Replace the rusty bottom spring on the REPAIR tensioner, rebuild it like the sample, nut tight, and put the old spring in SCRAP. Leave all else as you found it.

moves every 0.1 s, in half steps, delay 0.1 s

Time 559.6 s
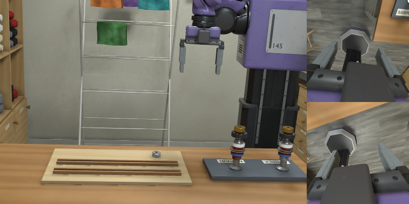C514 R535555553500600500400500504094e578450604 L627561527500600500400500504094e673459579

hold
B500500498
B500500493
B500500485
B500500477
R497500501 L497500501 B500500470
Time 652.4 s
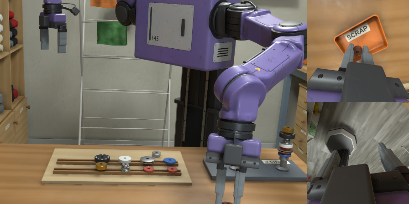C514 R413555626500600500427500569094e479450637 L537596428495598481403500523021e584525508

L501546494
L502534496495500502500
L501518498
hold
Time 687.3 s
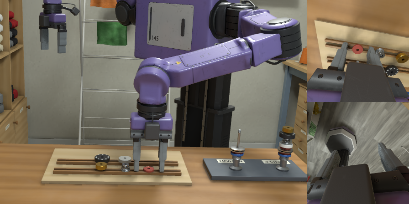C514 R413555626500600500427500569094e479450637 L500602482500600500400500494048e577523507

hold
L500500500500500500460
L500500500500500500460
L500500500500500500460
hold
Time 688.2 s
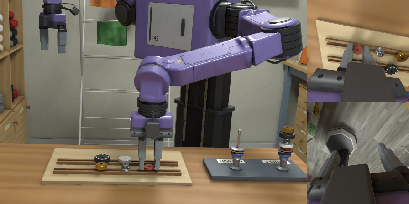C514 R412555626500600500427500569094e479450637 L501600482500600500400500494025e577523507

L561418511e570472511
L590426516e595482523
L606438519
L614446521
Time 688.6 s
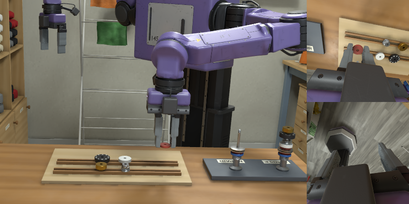C514 R412555626500600500427500569094e479450637 L512586484499600499400499494025e589518509

L616448521
L616448521
L618452522
L620462521
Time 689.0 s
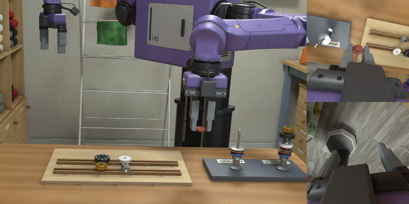C514 R412555626500600500427500569094e479450637 L532576487499600499400499494025e608517517

L619478521
L593504518
L565524513
L532526506
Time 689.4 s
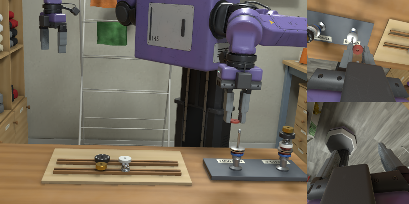C514 R413555626500600500427500569094e479450637 L552573491499600500400499494025e624520531

hold
hold
hold
hold
L500506500
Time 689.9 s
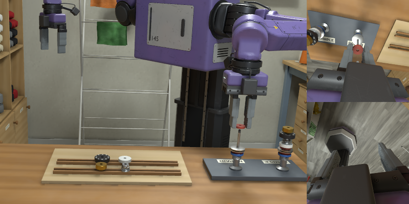C514 R413555626500600500427500569094e479450637 L554576491500600500400500494025e627521534

L500514500
L500520500
L500522500
L500516500
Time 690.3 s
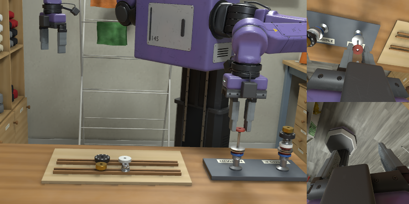C514 R413555626500600500427500569094e479450637 L554578491500600500400500494025e627521534

hold
hold
hold
L500528500
L500552500
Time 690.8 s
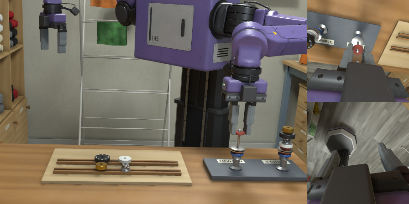C514 R413555626500600500427500569094e479450637 L554580491500600500400500494025e626521534

L502554501
L500536500
hold
L499506502
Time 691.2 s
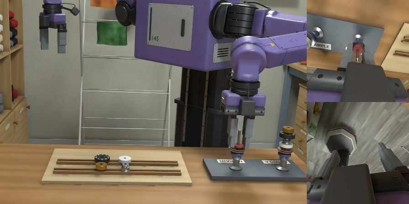C514 R413555626500600500427500569094e479450637 L554588491500600500400500494025e626521533

hold
hold
hold
L500500500500500500523
hold
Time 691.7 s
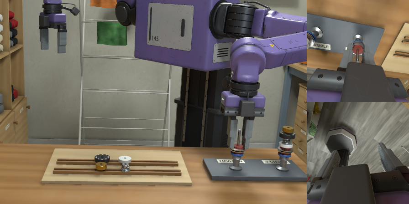C514 R413555626500600500427500569094e479450637 L554589492500600500400500494025e626521533

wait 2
L500498500
hold
L500492500
L500474500
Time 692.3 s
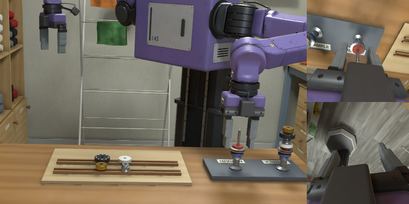C514 R413555626500600500427500569094e479450637 L554589491500600500400500494048e626521533

L500450500
L500428500
L495420502
L466436502
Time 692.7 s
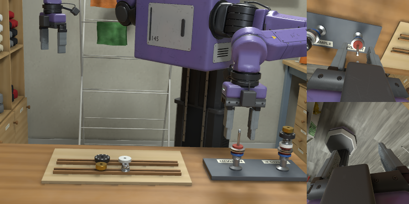C514 R413555626500600500427500569094e479450637 L554581491500600500400500494048e627521534

L430462502
L397496502
L380522505
L373538506
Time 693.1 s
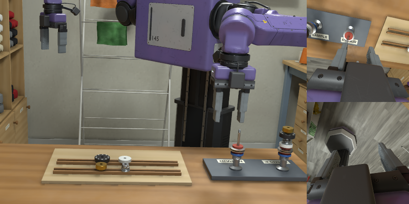C514 R413555626500600500427500569094e479450637 L544573492500600500400500494048e620519527

L372544508
Re500498500 L371544506e390498437
L371544506e384506445
L371544506e382512455
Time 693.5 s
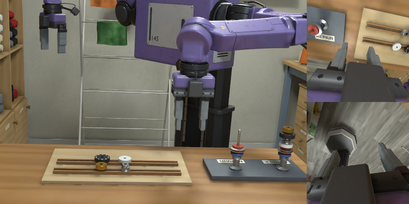C514 R413555626500600500427500569094e479450637 L521580493501600500400501494048e602516514

L371544506e379510465
L373544506e376514477
L382546506e382520487
L412554505
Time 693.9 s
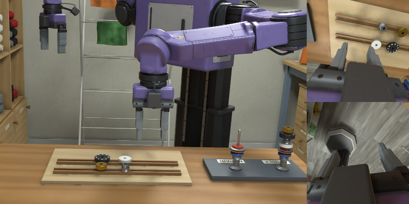C514 R413555626500600500427500569094e479450637 L498588494501600500400501494048e579518507

L444556502
L476542500
L492520498
L500506500
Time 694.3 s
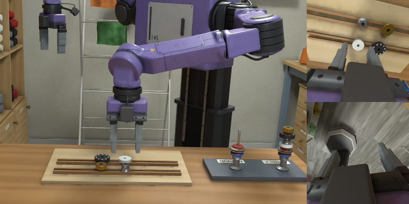C514 R412555626500600500427500569094e479449637 L486597494501600500400501494048e566522506

hold
hold
L501518498
L501534498
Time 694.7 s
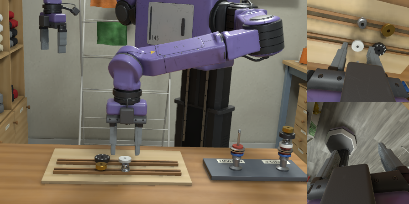C514 R413555626500600500427500569094e479449637 L485597495500600500400500494048e566522506

L502532501
L500516500
hold
hold
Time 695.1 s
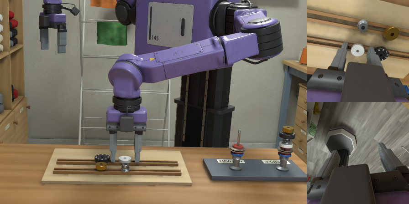C514 R413555626500600500427500569094e479449637 L486602494500600500400500494048e565524506

hold
L500500500500500500460
L500500500500500500460
L500498500500500500460
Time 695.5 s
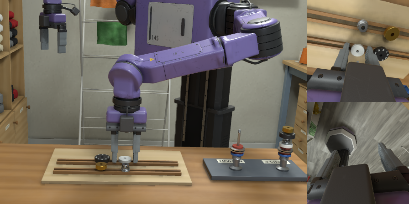C514 R413555626500600500427500569094e479449637 L486602494500600500400500494031e565524506

hold
L502484501
L502460501e512490499
L521434499
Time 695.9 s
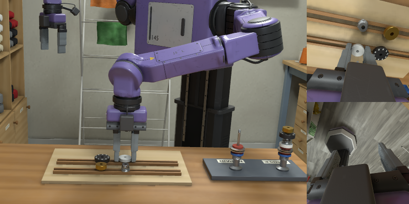C514 R412555626500600500427500569094e479449637 L486601494500600500400500494031e565523506

L550422497
L584428495
L608442496
L622454495e616488521
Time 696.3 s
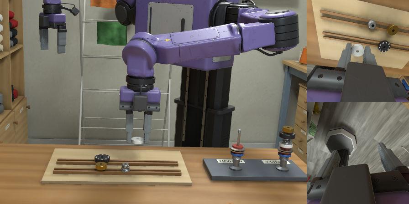C514 R412555626500600500427500569094e479449637 L493589494499600499400499494031e575518506

L624458494e618496531
L624458494
L624458494
L624458494
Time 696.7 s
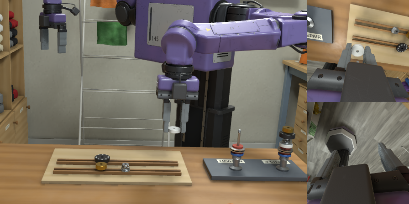C514 R413555626500600500427500569094e479450637 L517580493499600499400499494031e597517511

L626460495
L626466495
L626476495
L613494496
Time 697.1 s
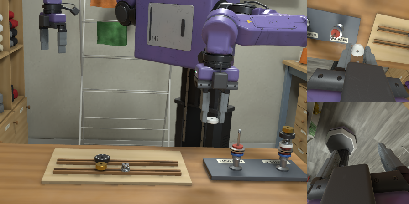C514 R413555626500600500427500569094e479450637 L540573492499600499400499494031e616518523

L583518497
L550526497
L522520499
L507508499
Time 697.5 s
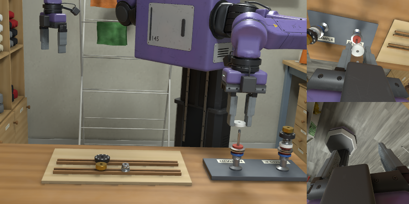C514 R413555626500600500427500569094e479450637 L554575491500600500400500494031e626521533

hold
hold
hold
L500506500
L500514500
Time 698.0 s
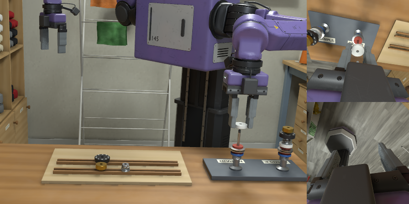C514 R413555626500600500427500569094e479450637 L554576491500600500400500494031e627521534

L500522500
L500524500
L500516500
hold
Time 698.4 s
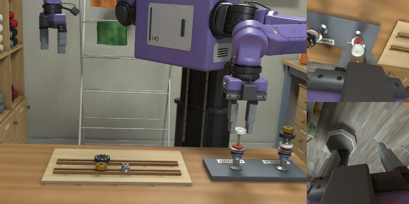C514 R413555626500600500427500569094e479450637 L554580491500600500400500494031e626521534

hold
L499500502
hold
L500504500
L500522500
L500542500
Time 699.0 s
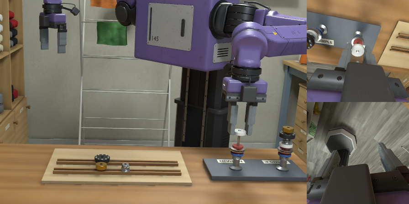C514 R413555626500600500427500569094e479450637 L554580491500600500400500494031e627521534

L500544500
L500532500
hold
hold
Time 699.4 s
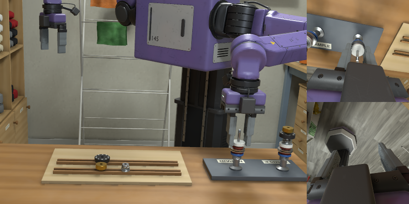C514 R413555626500600500427500569094e479450637 L554587491500600500400500494031e626521533

hold
L500500500500500500517
hold
L500500500
hold
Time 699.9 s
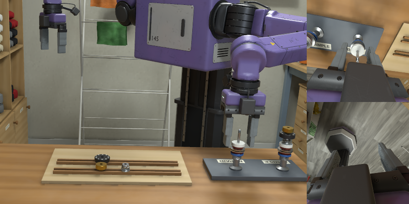C514 R413555626500600500427500569094e479450637 L554588491500600500400500494048e626521533

hold
L500498500
L500494500
L500476500
L500456500
L500434500
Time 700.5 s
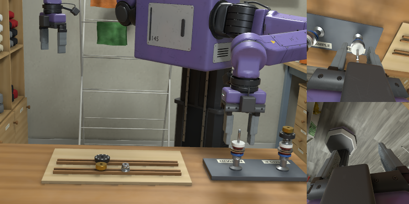C514 R413555626500600500427500569094e479450637 L554585491500600500400500494048e626521534

L494426499
L467438495
L432460490
L399494484
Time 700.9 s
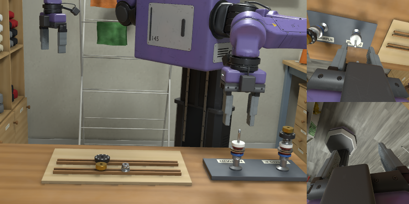C514 R413555626500600500427500569094e479450637 L551573491500600500400500494048e626521533

L381520481
L374536481
L374538481
L374540481e388496438
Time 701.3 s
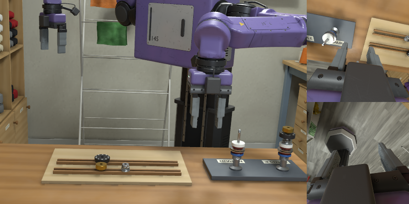C514 R412555626500600500427500569094e479450637 L530576487501600500400501494048e611517519

L374540481e385506448
L372542481
L372540481
L374542481
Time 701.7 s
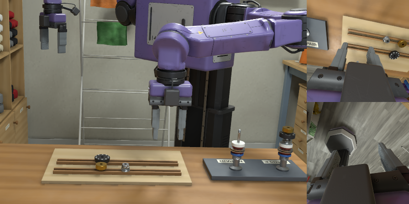C514 R413555626500600500427500569094e479450637 L507583484501600501400501494048e589516509

Re500500500 L384544483e382520488
L414550486e409528497
L446554492
L476542495
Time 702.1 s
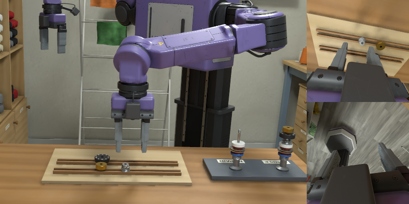C514 R412555626500600500427500569094e479450637 L488591481501600501400501494048e568519506

L493522497
hold
hold
hold
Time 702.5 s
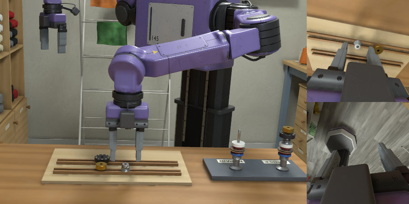C514 R413555626500600500427500569094e479450637 L487595480500600500400500494048e564522506

L500516500
L501530498
L503538499
L502532501
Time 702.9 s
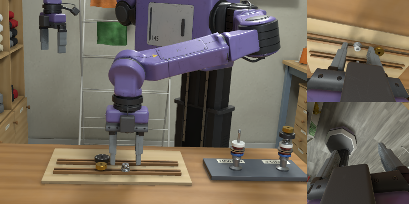C514 R413555626500600500427500569094e479450637 L487599480500600500400500494048e564523506

L500518500
hold
hold
hold
L500500500500500500460
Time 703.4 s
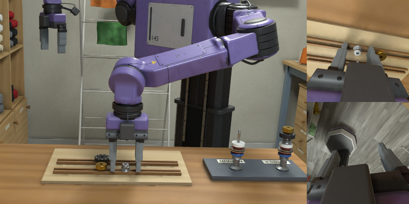C514 R413555626500600500427500569094e479450637 L487602480500600500400500494048e563524506

L500500500500500500460
L500500500500500500466
hold
L502486501
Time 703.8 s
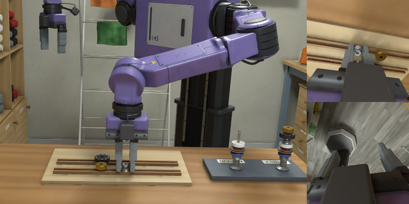C514 R413555626500600500427500569094e479450637 L487602480500600500400500494021e563524506

L502458501e510488498
L519434502e530476497
L549422508e563468497
L584428515e593466500
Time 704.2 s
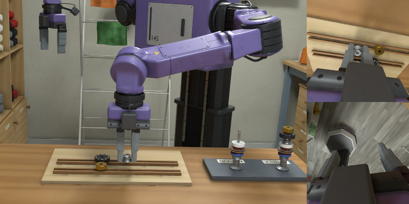C514 R412555626500600500427500569094e479450637 L488594481500600500400500494021e565522506

L607440517e608476509
L619452521e621486520
L623458520
L623460520
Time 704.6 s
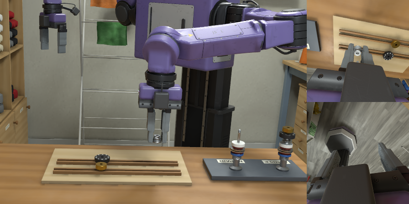C514 R413555626500600500427500569094e479450637 L507583484499600499400499494021e584517507

L621458520
L623460520
L623460520
L623466520
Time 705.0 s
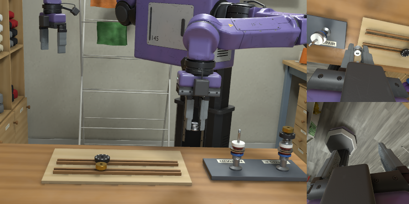C514 R412555626500600500427500569094e479450637 L529576487499600499400499494021e605516516

L625474521
L610494519
L582518514
L549526508
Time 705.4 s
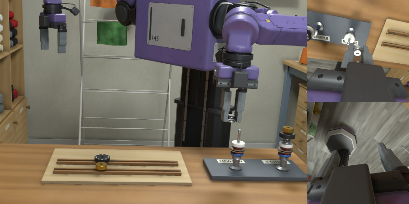C514 R413555626500600500427500569094e479450637 L550572491499600499400499494021e623519530

L521520503
L507508499
hold
hold
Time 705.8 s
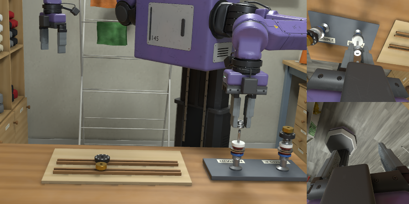C514 R412555626500600500427500569094e479450637 L554575491500600500400500494021e626521534

hold
L499506502
L499514502
L499522502
L500524500
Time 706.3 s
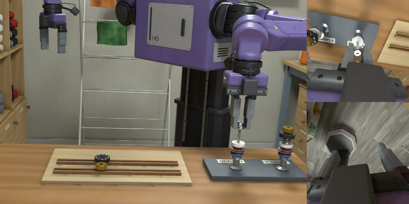C514 R413555626500600500427500569094e479450637 L554576491500600500400500494021e627521534

hold
hold
L500504500
hold
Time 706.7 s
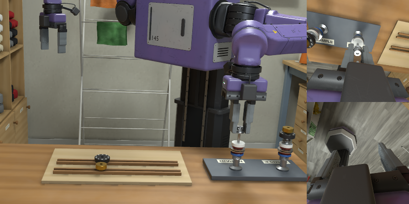C514 R413555626500600500427500569094e479450637 L554579491500600500400500494021e626521534

hold
L500500500
L501498498
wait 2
L500502500
L500506500
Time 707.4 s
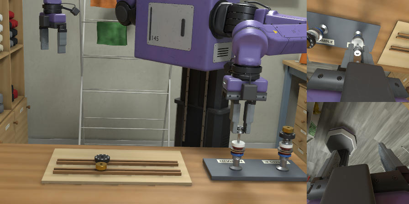C514 R413555626500600500427500569094e479450637 L554579491500600500400500494021e626521534

hold
hold
hold
L500500500
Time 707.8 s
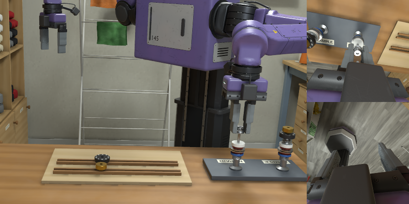C514 R413555626500600500427500569094e479450637 L554579491500600500400500494021e626521534

L499492502
hold
hold
L500504500
